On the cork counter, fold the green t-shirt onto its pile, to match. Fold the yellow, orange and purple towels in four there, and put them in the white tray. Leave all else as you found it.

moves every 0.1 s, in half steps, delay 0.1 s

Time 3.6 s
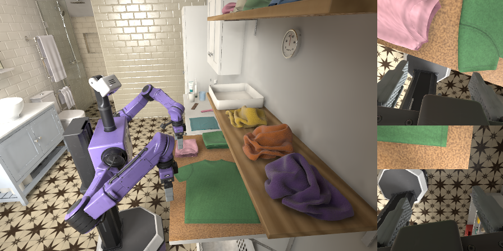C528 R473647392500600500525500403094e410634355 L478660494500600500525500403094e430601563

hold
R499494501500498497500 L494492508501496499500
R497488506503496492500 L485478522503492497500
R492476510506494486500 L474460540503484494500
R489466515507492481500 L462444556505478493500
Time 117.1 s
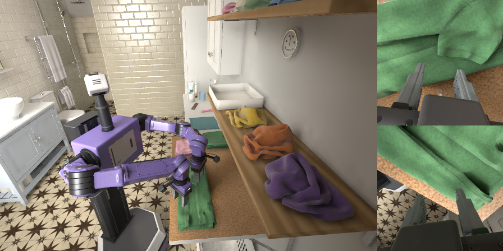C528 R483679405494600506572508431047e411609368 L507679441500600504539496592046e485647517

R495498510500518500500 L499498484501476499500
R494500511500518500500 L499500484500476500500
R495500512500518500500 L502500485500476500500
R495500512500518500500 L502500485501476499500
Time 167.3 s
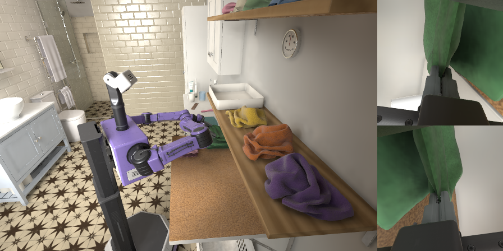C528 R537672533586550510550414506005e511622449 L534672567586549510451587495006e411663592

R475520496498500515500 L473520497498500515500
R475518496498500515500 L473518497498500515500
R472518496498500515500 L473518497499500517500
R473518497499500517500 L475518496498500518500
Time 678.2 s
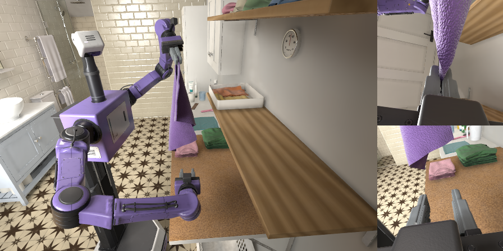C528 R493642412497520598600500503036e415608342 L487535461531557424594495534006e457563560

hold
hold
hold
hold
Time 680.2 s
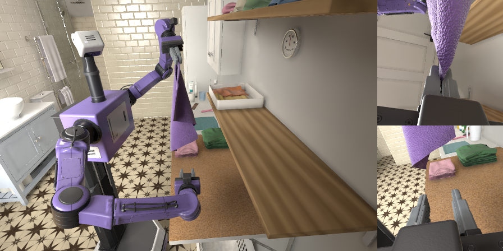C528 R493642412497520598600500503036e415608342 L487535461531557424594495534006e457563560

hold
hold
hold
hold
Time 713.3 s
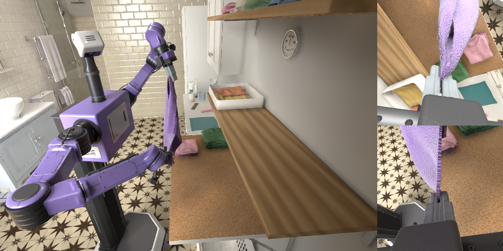C528 R472633426512562577599496488003e397598336 L479562484531595492427530561007e445549561

R513480467479498497500 L501530516497482506500
R512480468479498497500 L501532516497482506500
R513480467479498497500 L502532514497482506500
R512480468476498497500e515496502 L501534513497482506500
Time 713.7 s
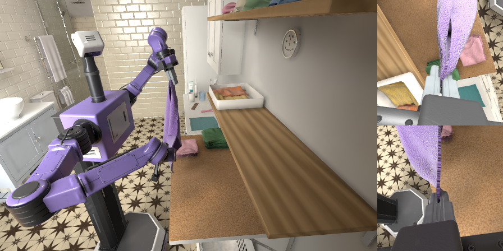C528 R474629420512572569599493490003e398596336 L479568487529595493419529552007e446553564

R513480467476498497500 L502534511496482504500
R513480467478498496500 L501536510496482504500
R513478467479498497500 L502536509496482504500
R512480468479498497500 L501536507497482506500
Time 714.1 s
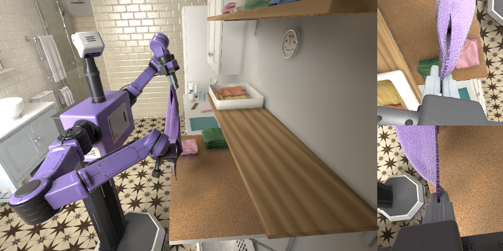C528 R477626414513580558599490492003e401595337 L480574489527596494413527542007e448557567

R512480468479498497500 L501538507497482506500
R512480468479498497500 L501540507497482506500
R513480467479498497500 L500540506497482506500
R514480468478498496500 L501540504496482504500
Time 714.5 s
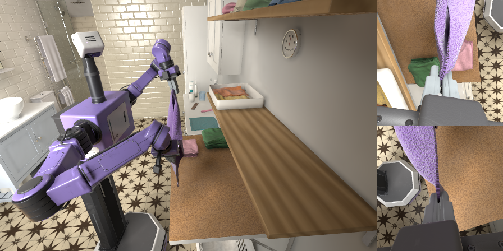C528 R479622408513587548599488495003e404593337 L480581490525597495408525531006e449560569

R513480467478498496500 L500542503497482503500
R512480468478498496500 L501544501497482503500
R512480468479498497500 L500544500497482506500e517528507
R513480467479498497500e518494505 L500544500497482506500
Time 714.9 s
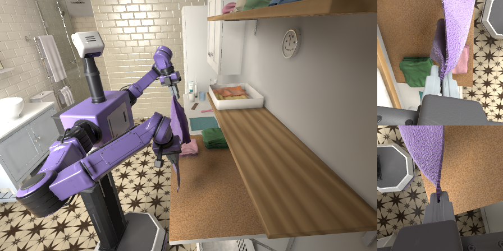C528 R481618402514592536599485498003e406590338 L480589490524597496405524520007e451565570

R513480467479498497500e519492507 L501546499497482506500
R513480467478498496500 L500550497497482506500
R512480468478498496500 L500550494496482504500
R512480468478498496500 L499550493496482504500
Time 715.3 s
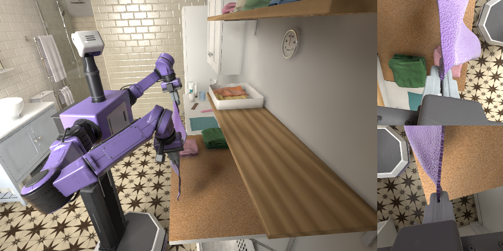C528 R484615396515596524599484501003e409589339 L480597490521598496403521509007e454569571

R512480468479498497500 L499550490496482504500
R512480468479498497500 L501552489497484506500
R511482471482498498500 L501546489497486506500
R510486478485498498500 L499538490497488503500
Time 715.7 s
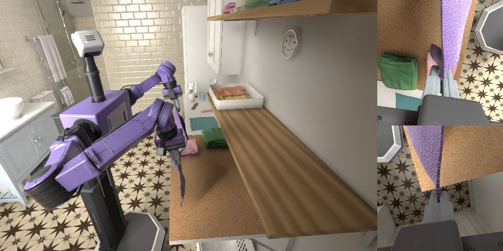C528 R486612392517598513598483504003e411587340 L480605488519598496402519499006e456573570

R505492488
L497508497
hold
L500500500
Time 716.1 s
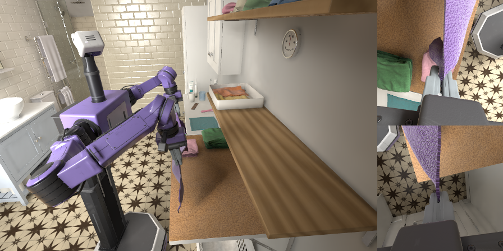C528 R487610389517598506598482506003e412585341 L480610487518598496402518494006e457575570

hold
hold
hold
hold
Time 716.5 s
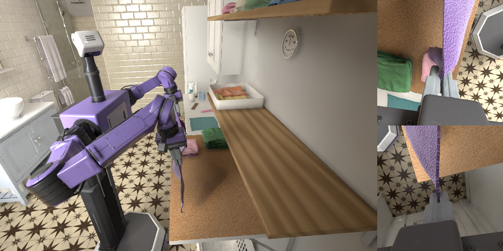C528 R487610389517598506598482506003e412585341 L481610487518598496402518494006e457575570

hold
hold
hold
hold
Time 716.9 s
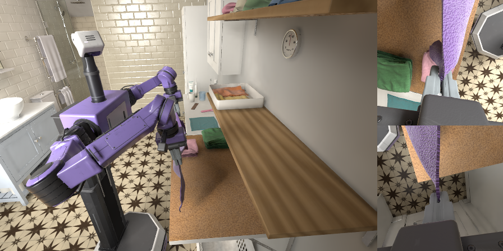C528 R487610389517598506598482506003e412585341 L480610487518598496402518494007e457575570

hold
hold
hold
hold
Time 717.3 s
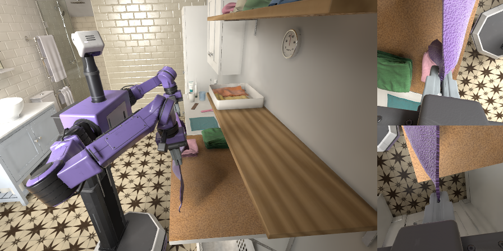C528 R487610389517598506598482506003e412585341 L480610487518598496402518494007e457575570

hold
hold
hold
hold
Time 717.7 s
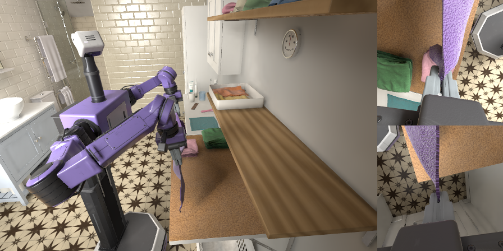C528 R487610389517598506598482506003e412585341 L481610487518598496402518494007e457575570

hold
hold
hold
hold
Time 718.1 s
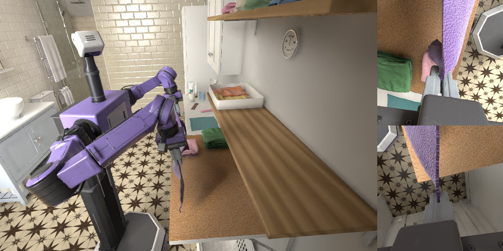C528 R487610389517598506598482506003e412585341 L480610487518598496402518494007e457575570

hold
hold
hold
hold
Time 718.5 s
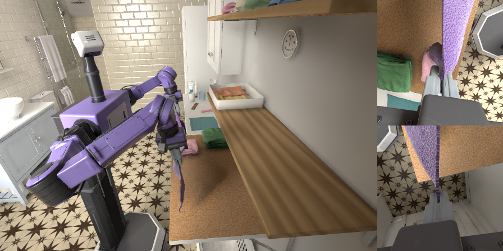C528 R487610389517598506598482506003e412585341 L480610487518598496402518494007e457575570

hold
hold
hold
hold
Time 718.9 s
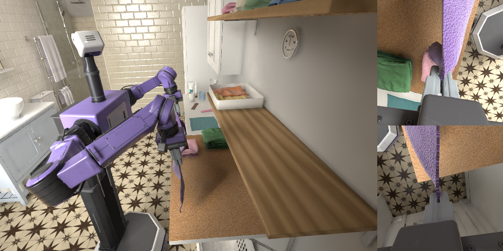C528 R487610389517598506598482506003e412585341 L480610487518598496402518494007e457575570

hold
hold
hold
hold
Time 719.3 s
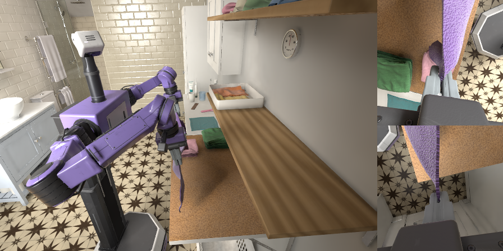C528 R487610389517598506598482506003e412585341 L480610487518598496402518494007e457575570

hold
hold
L499500501503496500500
R500500497497500500500 L500500503506494500500
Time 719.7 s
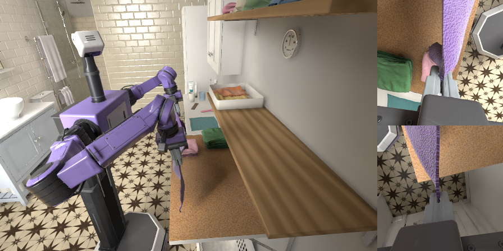C528 R487610389517598506598482506003e412585341 L480610487518598496402518494007e457575570

R500502494 L501502504511490501500
R500502494 L501502504514488501500
R500502494497500500500 L500502506516486499500
R500502494 L498502507516486499500
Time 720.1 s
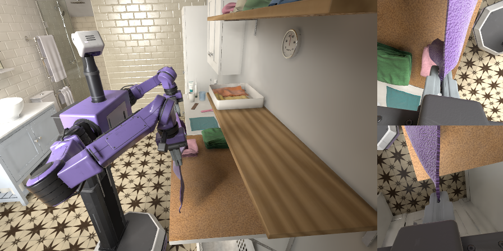C528 R487610388517598505598483506003e412585341 L481611488518598503402518489006e458573568

R500502494 L498502507516486499500
R500502494497500500500 L498502507514486501500
R500502494 L500502506516486499500
R500502494496500498500 L500500506516486499500
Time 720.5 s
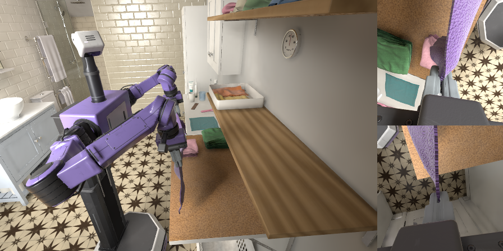C528 R487611387517599503598483506003e412585341 L480611489517597515404520482006e459569563

R500502494 L500502506516486499500
R500502494 L498500507514486501500
R500502494497500500500 L498502507513488499500
L498500504510490499500
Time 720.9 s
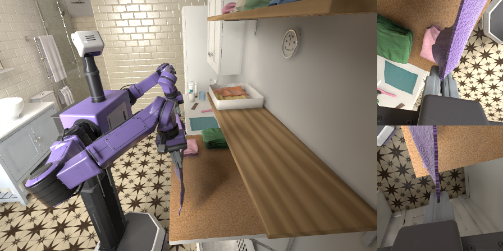C528 R487611386517598502598482507003e412585341 L480611490515595526406522475006e459565559

hold
hold
hold
hold
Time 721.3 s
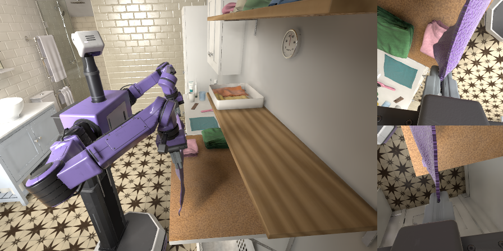C528 R487612385517598501598483507003e412585341 L480611490515595528406523473007e459564558

hold
hold
hold
hold
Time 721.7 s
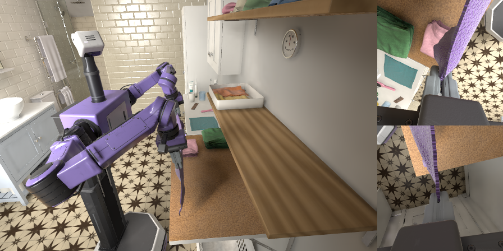C528 R487612385517598501598483507003e412585341 L480611490515595528406523474007e459564558

hold
hold
hold
hold
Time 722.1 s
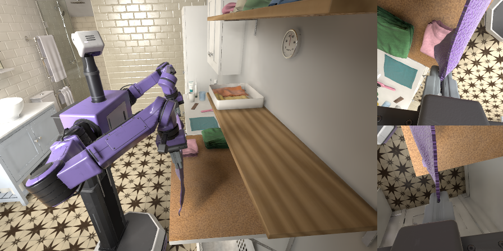C528 R487612385517598501598483507003e412585341 L480611490515595528406523474007e459564558

hold
hold
hold
hold
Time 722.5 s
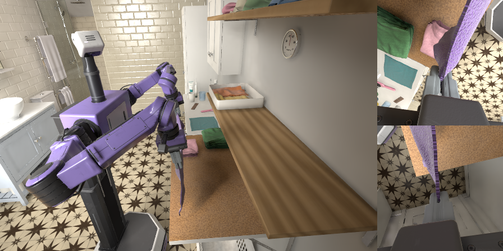C528 R487612385517598501598483507003e412585341 L480611490515595528406523474007e459564558

hold
hold
hold
hold
hold
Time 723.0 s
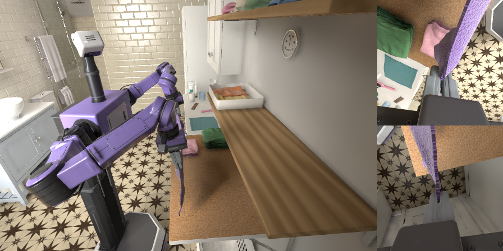C528 R487612385517598501598483507003e412585341 L480611490515595528406523474007e459564558

hold
hold
hold
hold
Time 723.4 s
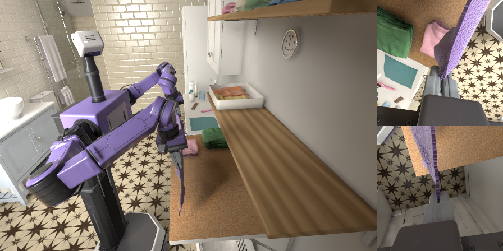C528 R487612385517598501598483507003e412585341 L480611490515595528406523474007e459564558

hold
hold
hold
hold
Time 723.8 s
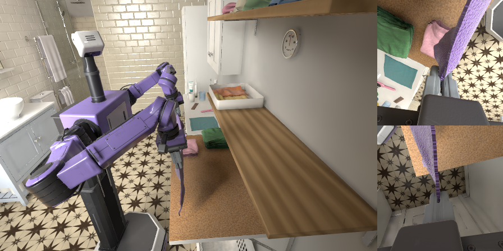C528 R487612385517598501598483507003e412585341 L480611490515595528406523474007e459564558

hold
hold
hold
hold
hold
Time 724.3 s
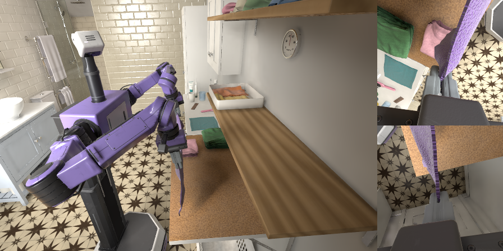C528 R487612385517598501598483507003e412585341 L480611490515595528406523474007e459564558

hold
hold
hold
hold
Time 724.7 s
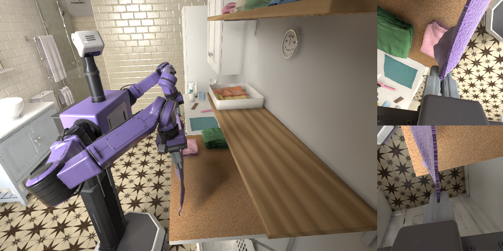C528 R487612385517598501598483507003e412585341 L480611490515595528406523474007e459564558

hold
hold
hold
hold
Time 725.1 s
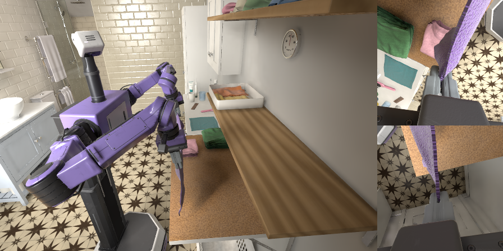C528 R487612385517598501598483507003e412585341 L480611490515595528406523474007e459564558

hold
hold
hold
hold
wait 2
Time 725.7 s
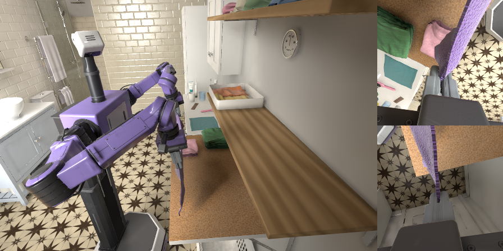C528 R487612385517598501598483507003e412585341 L480611490515595528406523474006e459564558

hold
hold
hold
hold
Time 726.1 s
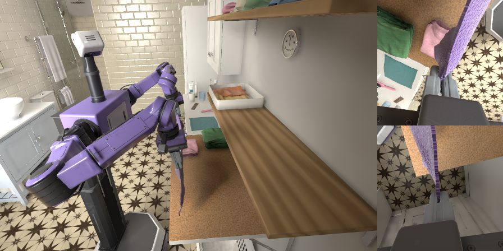C528 R487612385517598501598483507003e412585341 L480611490515595528406523474007e459564558

hold
hold
hold
hold
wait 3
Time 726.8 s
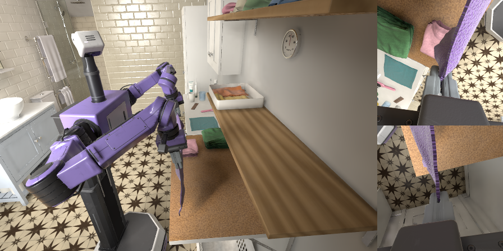C528 R487612385517598501598483507003e412585341 L480611490515595528406523474007e459564558

R500504500 L500504503500502500500
R499508499 L500508503
R497514497 L498516504499506501500
R496518496 L497520503497506503500
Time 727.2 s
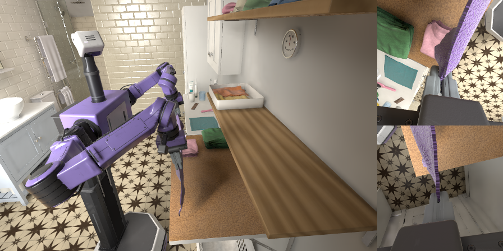C528 R487613385517598501598483507003e411586341 L480613491515595528406522475007e459565558

R497522494 L496522504497508503500
R497522494 L497520506499508501500
R499518496 L497518506499506501500
R497514497 L498514504499504501500
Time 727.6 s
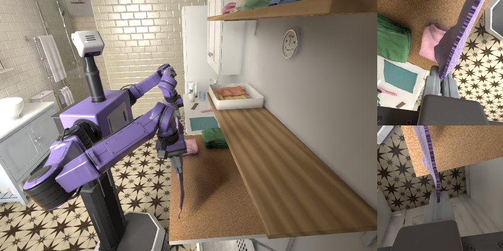C528 R487617384517598501598483507003e410587340 L480617492515595526404521479007e460568560

hold
L499502501500502500500
hold
hold
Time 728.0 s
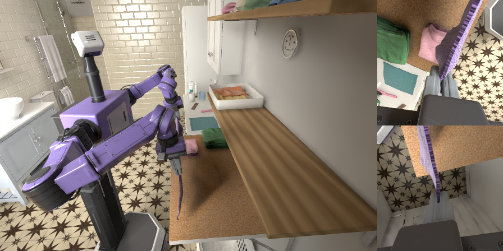C528 R486618384517598501598483507003e409588340 L479618492515596526404520480007e460569561

L500500500
hold
hold
hold
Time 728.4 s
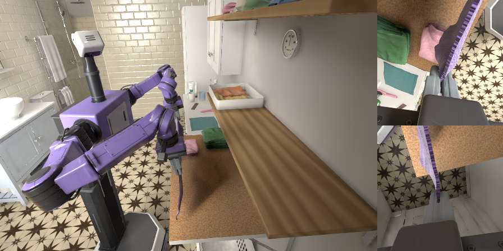C528 R486618384517598501598483507003e409588340 L479618492515595526404520480007e460569561

hold
R500500500
hold
hold
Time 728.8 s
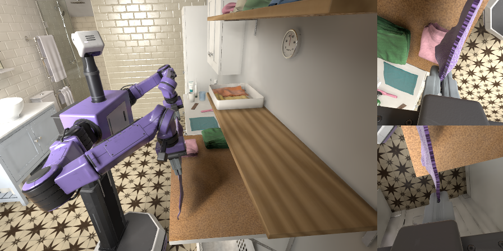C528 R486618384517598501598483507003e410588340 L479618492515596526404520480007e460569561

hold
hold
hold
hold
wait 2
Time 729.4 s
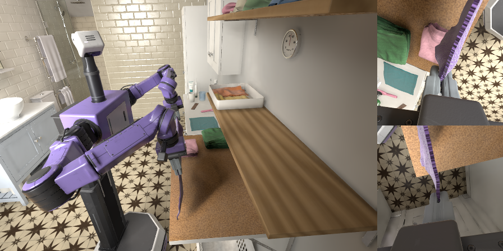C528 R486618384517598501598483507003e410588340 L479618492515596526404520480007e460569561

hold
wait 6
R494506500 L494508500500502500500
R492514500 L489516499
R483526499 L483526499499504501500
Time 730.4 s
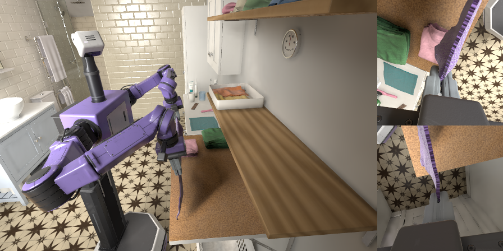C528 R486619384517598501598483507003e409588339 L479619492515595526404520481007e460569561

R479532497 L479532500499506501500
R480538499 L479536500
R483540499 L483540499501506501500
R490542501501500499500 L490542498500506500500
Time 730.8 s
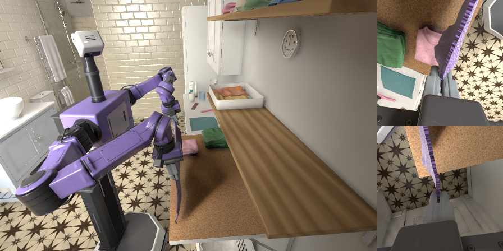C528 R483624384517598501598483507003e406590338 L476624492515596525403520483007e461572562

R497542500 L497544500500506500500
R507540499500500497500 L506540500499506499500
R514534501500500494500e503516500 L514534504499504499500
R525526501500500494500 L527524503499504496500
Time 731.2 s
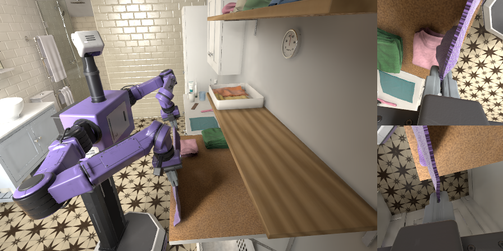C528 R483632384518598501598482506003e404592337 L475632491516596524403520486007e462576562

R535518503500500494500 L535516503499504493500
R542512502499500493500 L541512501
R544510504500500492500 L542512502500504494500
R542510502500500492500 L544512504500502494500
